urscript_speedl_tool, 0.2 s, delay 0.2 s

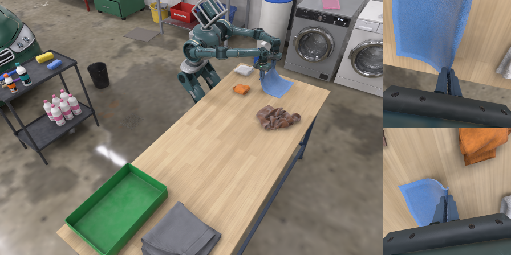R 486 1250 1822, 8 100 -5, -78 9 62, 4. L 600 1250 1965, 7 100 -6, -77 9 63, 4. Base. Camera 1350, -3 69 72, 100 4 0

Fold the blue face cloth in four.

speedl(in_tool([0.001, 0.061, -0.096, 0.01, 0.00, -0.02]), a=5) # right
rq_move(255) # right
speedl(in_tool([0.003, 0.063, -0.097, 0.02, 0.00, 0.00]), a=5) # left
rq_move(255) # left
set_base([0.000, 0.000, 0.00])
